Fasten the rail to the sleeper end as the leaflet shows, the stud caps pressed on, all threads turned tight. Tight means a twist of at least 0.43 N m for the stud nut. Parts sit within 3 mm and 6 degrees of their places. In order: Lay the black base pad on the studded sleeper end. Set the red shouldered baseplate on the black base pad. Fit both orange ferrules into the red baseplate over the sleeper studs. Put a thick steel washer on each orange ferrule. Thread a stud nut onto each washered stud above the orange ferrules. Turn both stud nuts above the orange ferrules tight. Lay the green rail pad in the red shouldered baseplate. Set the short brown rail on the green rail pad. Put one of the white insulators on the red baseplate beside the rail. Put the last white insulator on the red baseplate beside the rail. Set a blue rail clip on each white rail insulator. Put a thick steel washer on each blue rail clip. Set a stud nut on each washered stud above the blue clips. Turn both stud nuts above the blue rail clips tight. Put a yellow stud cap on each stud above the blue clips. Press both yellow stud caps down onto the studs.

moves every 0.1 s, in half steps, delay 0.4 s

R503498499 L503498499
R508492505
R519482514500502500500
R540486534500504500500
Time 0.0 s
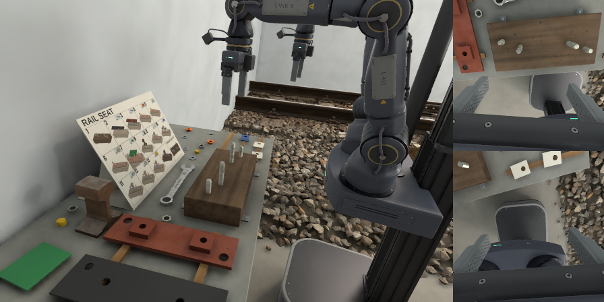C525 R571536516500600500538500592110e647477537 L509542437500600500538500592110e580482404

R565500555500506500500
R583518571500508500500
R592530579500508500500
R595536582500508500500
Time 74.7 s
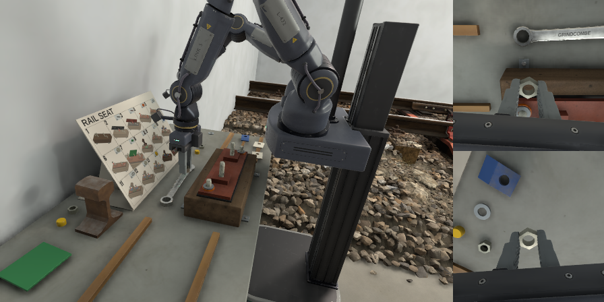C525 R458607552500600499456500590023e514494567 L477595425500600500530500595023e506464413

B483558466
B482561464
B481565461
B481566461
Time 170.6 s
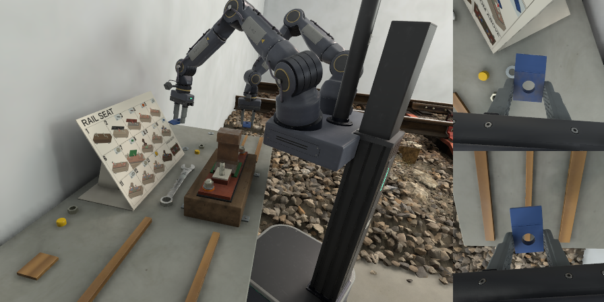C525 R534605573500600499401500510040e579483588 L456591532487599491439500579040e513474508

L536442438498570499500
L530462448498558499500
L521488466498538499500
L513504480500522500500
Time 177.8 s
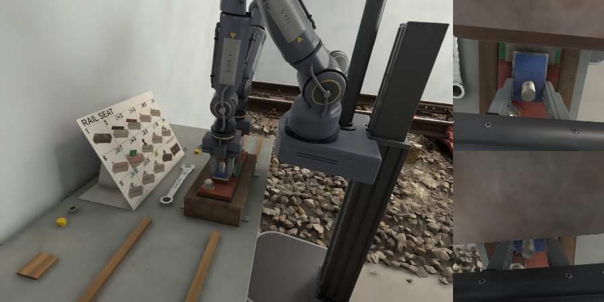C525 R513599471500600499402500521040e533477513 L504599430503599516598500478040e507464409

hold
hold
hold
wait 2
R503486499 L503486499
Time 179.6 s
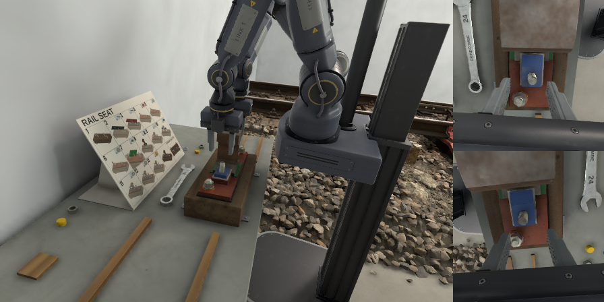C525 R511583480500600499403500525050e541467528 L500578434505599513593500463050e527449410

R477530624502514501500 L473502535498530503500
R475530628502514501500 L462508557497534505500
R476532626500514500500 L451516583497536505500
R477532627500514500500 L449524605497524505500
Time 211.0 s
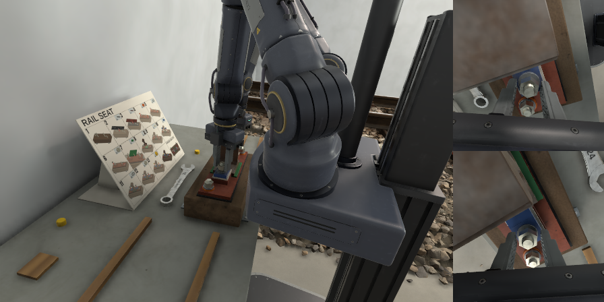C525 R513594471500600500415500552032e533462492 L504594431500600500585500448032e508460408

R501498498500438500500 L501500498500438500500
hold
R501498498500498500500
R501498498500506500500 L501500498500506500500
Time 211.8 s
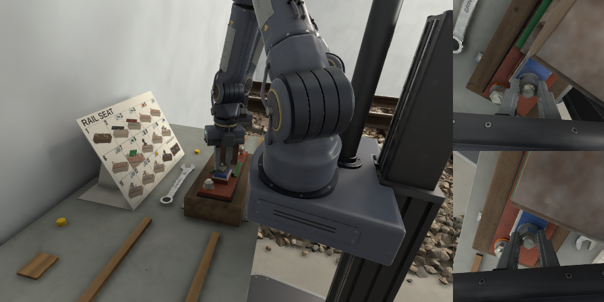C525 R513594471500600500404500473023e535464497 L504594431500600500596500528023e515460411

R501498498500608500500e492492479 L501500498500612500500e470502488
R501498498500600500510 L501500498500602500510
R501498498500562500509 L501500498500562500509
R499498497500520500500 L501500498500518500500
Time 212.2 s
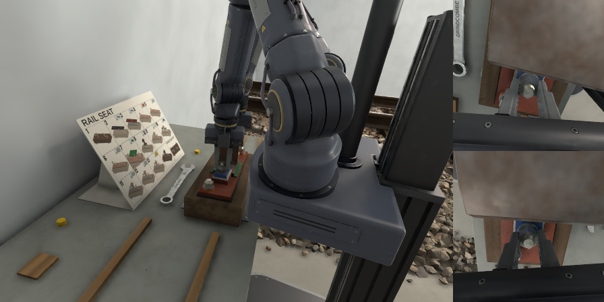C525 R513594471500600500403500525023e533463494 L504594431500600500597500475023e511460409

R501498498500478500500 L501500498500478500500
R503500499500450500500 L501498498500448500500
R503500499500422500500 L501498498500420500500
R502498497502400501500 L501498498500400500500
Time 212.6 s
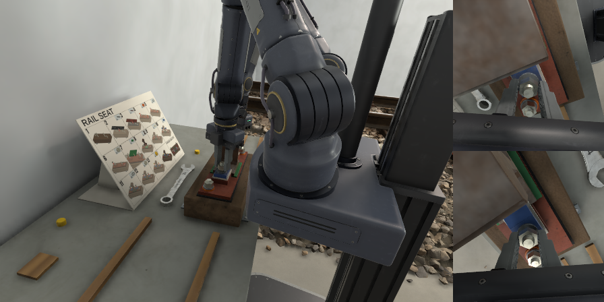C525 R513594471500600500425500566033e532462491 L504594431500600500575500434033e507460407

R502498497502390501500 L501500498500390500500
R501498498500396500468 L501500498500398500468
R501500498500436500500 L501500498500438500500
L501498498
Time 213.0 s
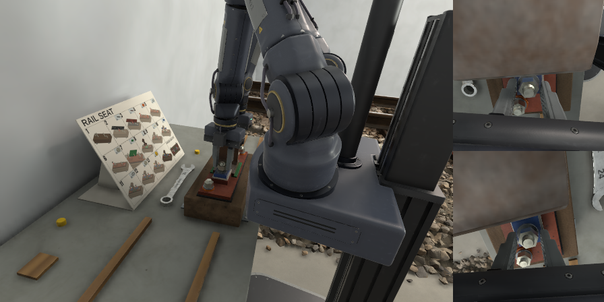C525 R513594471500600500402500519032e534463495 L504594431500600500598500481032e512460409

hold
R502500497500506500500 L501498498502506501500
R502500497500526500500 L501498498502524501500
R502500497500550500500 L501498498500550500500
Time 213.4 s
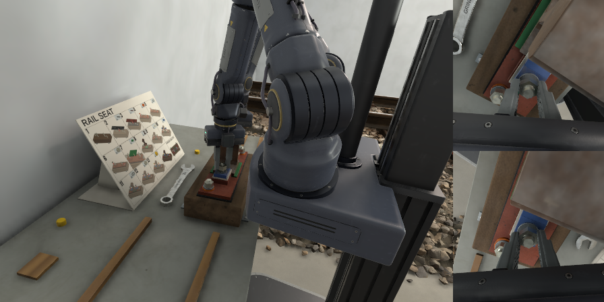C525 R513594471500600500404500471023e535464497 L504594431500600500596500529023e515460411

R502500497500578500500 L501498498500580500500
R502500497500600500500 L501498498500600500500
R501500498499612502500 L501498498500610500500
R499500497499604502510 L501498498500602500510e472502488
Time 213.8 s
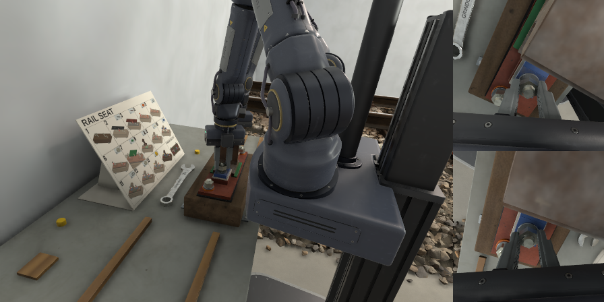C525 R513594471500600500401500489023e535464496 L504594431500600500599500511023e514460410

R499500497500566500509 L501498498500564500509
R499500497500518500500 L501498498500516500500
R499500497499476502500 L501498498500476500500
R501500498500448500500 L499500497500448500500
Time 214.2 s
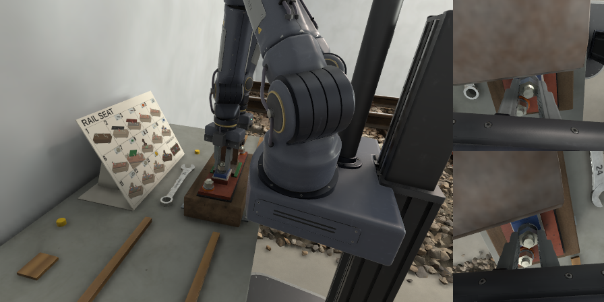C525 R513594471499600500419499559023e532462491 L504594431500600500580500440023e508461408

R503498499500420500500 L502500497500420500500
R501498498500400500500 L501500498500400500500
R501498498502392501500 L501500498500392500500
R501500498502396501468 L501498498500398500468
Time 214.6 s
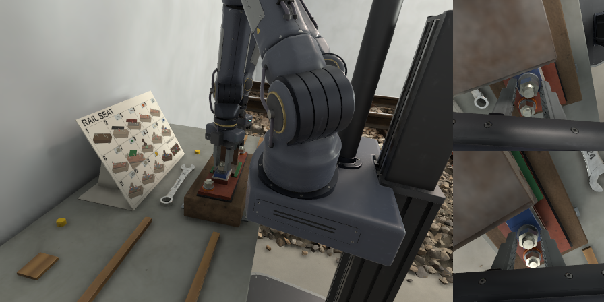C525 R513594471500600500415500552032e533462491 L504594431500600500585500448032e509460408

R501500498500436500500 L501498498500436500500
R501498498500478500500
hold
R501498498500504500500 L501498498502506501500
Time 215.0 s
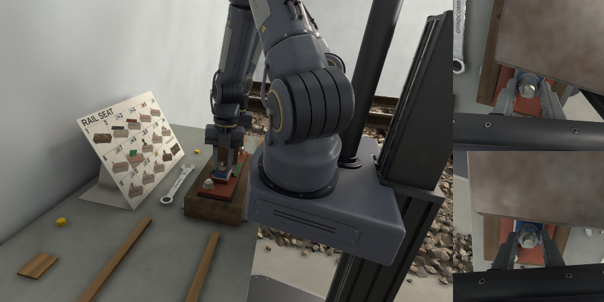C525 R513594471499600500402499481032e535464496 L504594431500600500598500519023e515460411

R501498498500526500500 L501498498502526501500
R501498498500552500500e496498495 L501498498500552500500
R501498498500580500500 L501498498500580500500
R501498498500600500500 L501498498500600500500
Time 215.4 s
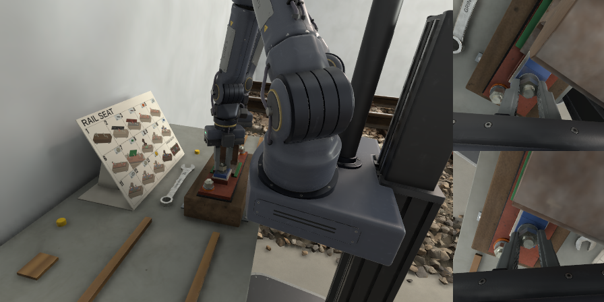C525 R513594471500600499404500472023e535465497 L504594431500600500596500528023e515460411

R501498498500608500500 L501498498500608500500
R501498498500602500510 L501498498500600500510
R501498498500566500509 L501498498500564500509
R501498498500520500500 L501498498500518500500
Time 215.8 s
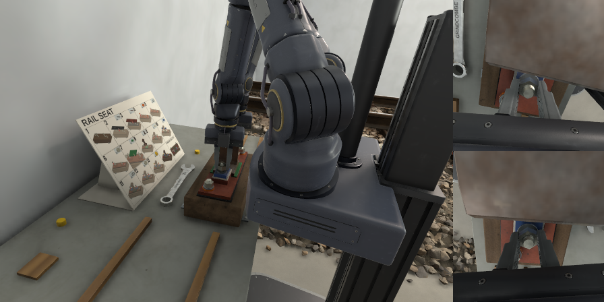C525 R513594471499600500403500525023e533463494 L504594431500600500597500475023e511460409

R501498498500478500500 L501500498500478500500e511500505
R501498498500448500500 L501500498500448500500
R501498498500420500500 L502500497500420500500
R501500498500400500500 L502498497500400500500
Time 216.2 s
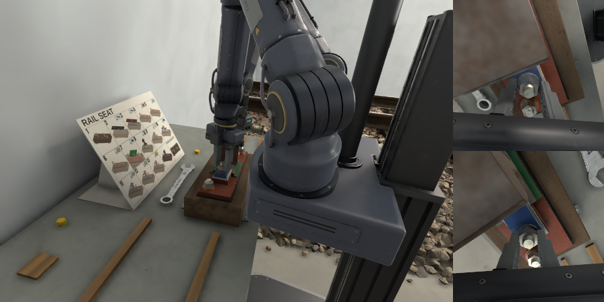C525 R513594471499600500425500566023e532462490 L504594431500600500575500434033e507461407

R501500498502390501500 L501500498500390500500
R501500498502398501468 L501500498500398500468
R502498497500436500500 L501498498500438500500
R501498498500478500500
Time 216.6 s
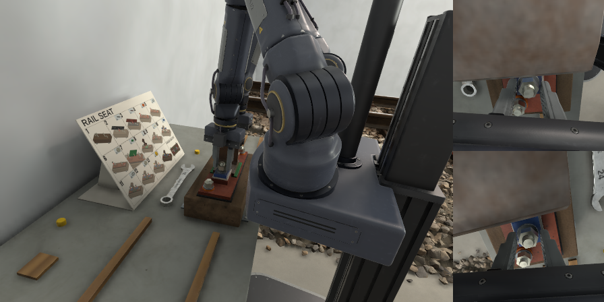C525 R513594471500600500402500519032e534463495 L504594431500600500598500481032e512460409

hold
R501498498500506500500 L501498498502506501500
R501498498500526500500 L501498498502526501500
R501498498500550500500 L501498498500552500500
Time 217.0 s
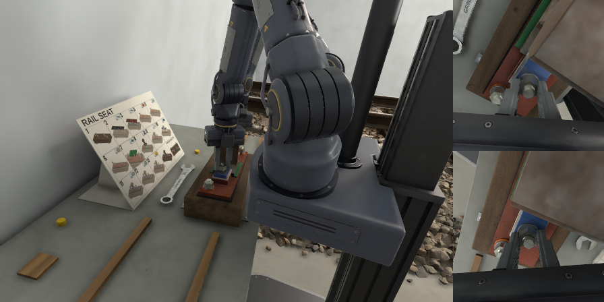C525 R513594471500600500404500471023e535465498 L504594431500600500596500529023e516460411

R501498498500578500500 L501498498500580500500
R501498498500600500500e492492483 L501498498500600500500
R501498498500610500500 L501498498500610500500
R501498498500604500500 L501498498500602500500
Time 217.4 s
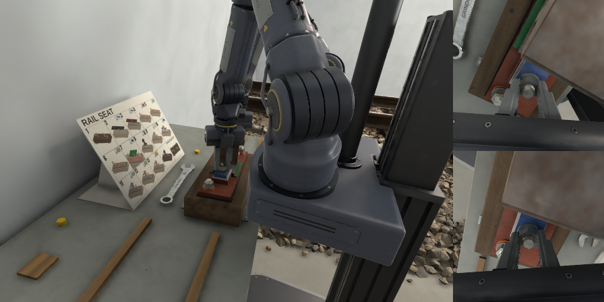C525 R513594471500600500401500489023e535464496 L504594431500600500599500511023e514460410

R499498497500564500500 L501498498500562500500
R499498497500526500500 L501498498500524500500
hold
hold
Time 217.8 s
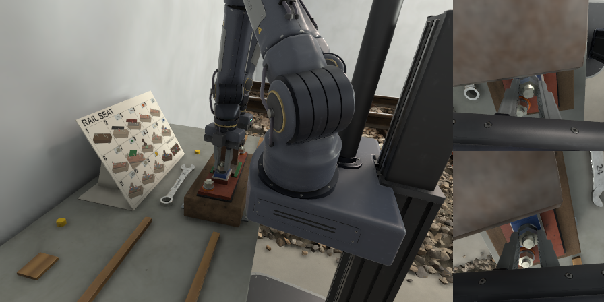C525 R513594471500600500419500559023e532462492 L504594431500600500580500441023e508461408

R499498497500496500510 L501498498500498500510
R499498497500492500509 L501498498502492501509
R499498497500472500500 L501498498502472501500
R501498498500448500500 L501498498500450500500
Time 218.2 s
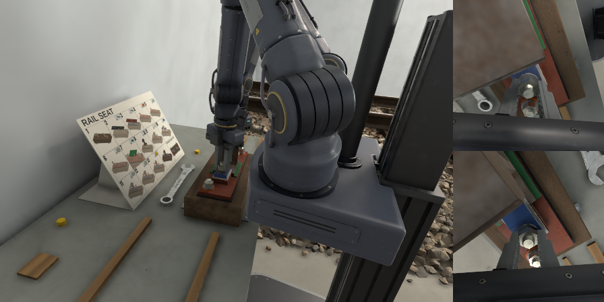C525 R513594471500600500427500568023e532462491 L504594431500600500573500432023e507461407

R503500499500420500500 L501498498500422500500
R504500498502402501500 L501498498500402500500
R502500497502392501500 L501498498500394500500e534500514
R501498498500398500468 L501498498500400500468
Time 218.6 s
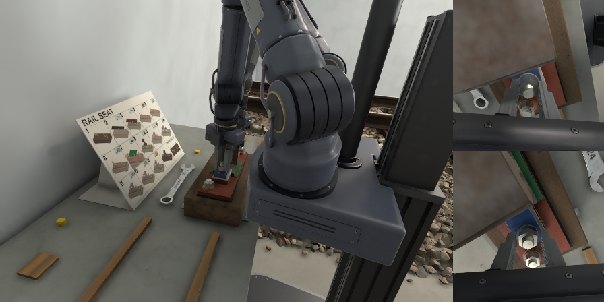C525 R513594471500600500415500552033e533462493 L504594431500600500585500448023e508461408

R501498498500438500500 L501498498500438500500
hold
hold
R501498498500506500500 L501500498500506500500
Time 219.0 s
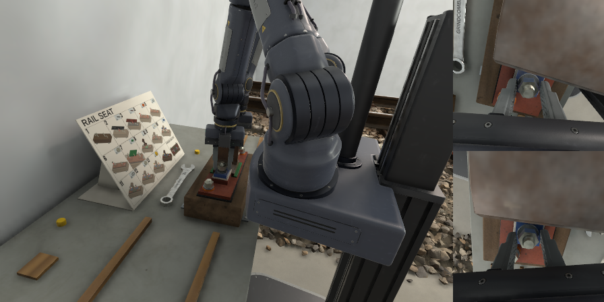C525 R513594471500600500402500481024e535465497 L504594431500600500598500518027e515460411

R501498498500526500500 L501500498500526500500
R501498498500550500500 L501500498501552498500
R501498498500578500500 L501500498500578500500
R501498498500600500500e493492484 L501500498500598500500
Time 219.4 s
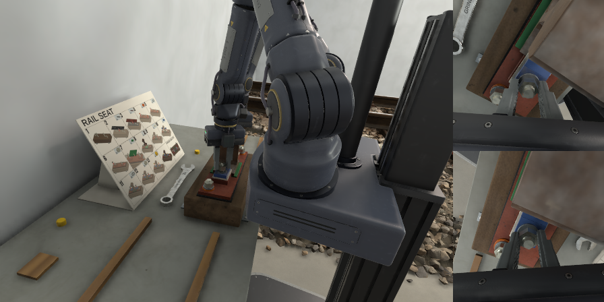C525 R513594471500600500404500473023e535465498 L504594431500600500596500527026e516460411

R501498498500610500500 L501500498500608500500
R501498498500600500510 L501500498502600501510
R501498498500562500509 L499500497501562498506
R501498498500520500500 L499500497500518500500
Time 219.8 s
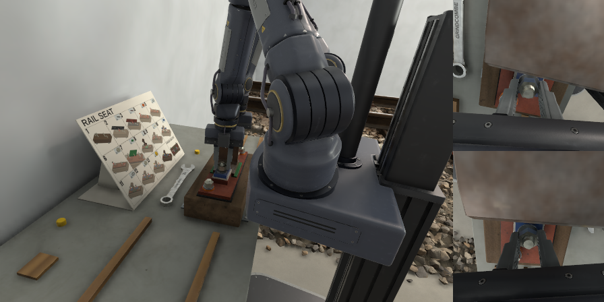C525 R513594471500600500403500525023e534464495 L504594431500600500597500474026e511460409

R501498498500478500500 L501498498500476500500
R501498498500448500500 L504498498500448500500
R501500498500420500500 L501498498500420500500e529498514
R501500498502400501500 L501500498500400500500
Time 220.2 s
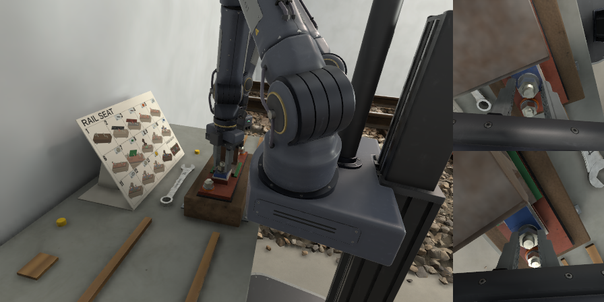C525 R513594471500600500425500566024e532462491 L504594431500600500575500434036e506461407

R503498499502392501500 L501500498500392500500
R501498498500396500468 L501500498500396500468
R501498498500436500500 L501498498500438500500
hold
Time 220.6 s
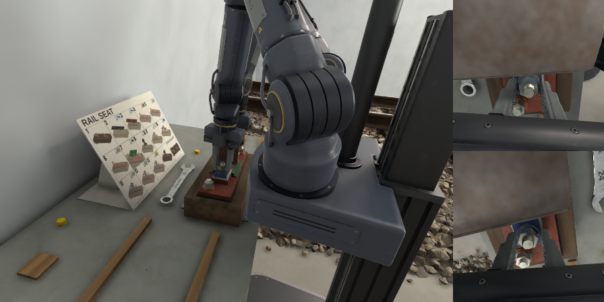C525 R513594471500600500402500519032e534464495 L504594431500600500598500481032e512460409

hold
R501500498500506500500 L501498498500506500500
R501500498500526500500 L501498498500526500500
R501500498500550500500 L501498498500550500500
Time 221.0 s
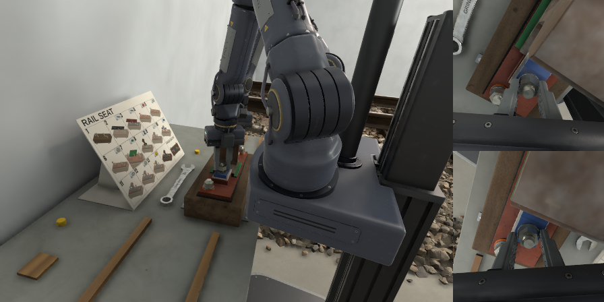C525 R513594471500600500404500471024e535465498 L504594431500600500596500529023e515460411

R501500498500578500500 L501498498502578501500
R501500498500600500500 L501498498502600501500
R501500498500610500500e491492480 L501498498500610500500
R501500498500602500510 L501498498500600500510
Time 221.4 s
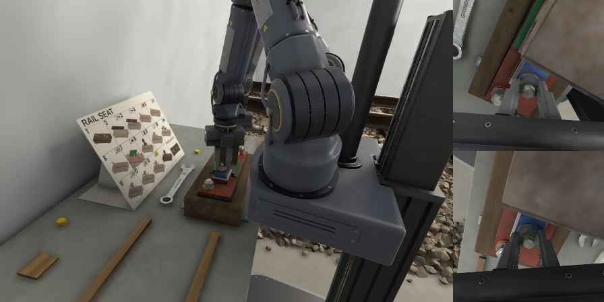C525 R513594471500600500401500489023e535464497 L504594431500600500599500511023e514460411

R501500498500564500509 L501498498502562501509
R499500497500518500500 L501498498502518501500
R501500498500478500500 L501498498500478500500
R501498498500450500500 L501498498500448500500
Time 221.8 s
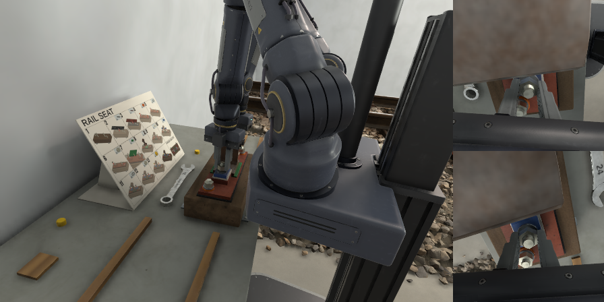C525 R513594471500600500419500559023e533463492 L504594431500600500581500441023e507461408

R501498498500420500500 L501500498500420500500
R501498498500398500500 L501500498500400500500
R503500499502390501500 L501500498500390500500
R501500498502398501468 L501498498500398500468
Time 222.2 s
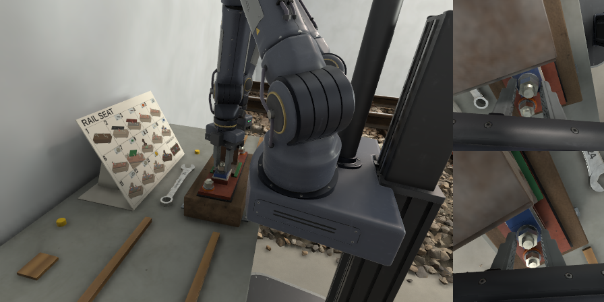C525 R513594471500600500415500553032e533463493 L504594431500600500585500447032e508461408

R502498497500436500500 L501498498500436500500
hold
hold
R502498497500506500500 L502500497500506500500
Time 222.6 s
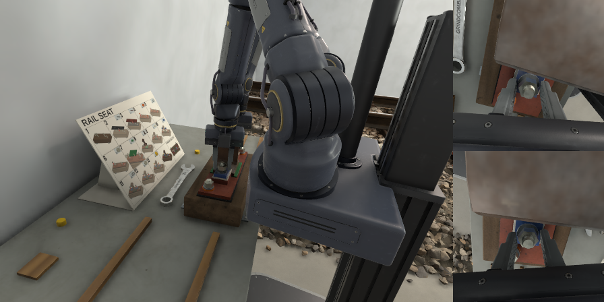C525 R513594471499600500402500482024e535465497 L504594431500600500598500518032e514460411

R502498497500526500500 L502500497500526500500
R502498497500550500500 L502500497500550500500
R502498497500578500500 L502500497500578500500
R500498496499600502500 L502500497500600500500e473502490
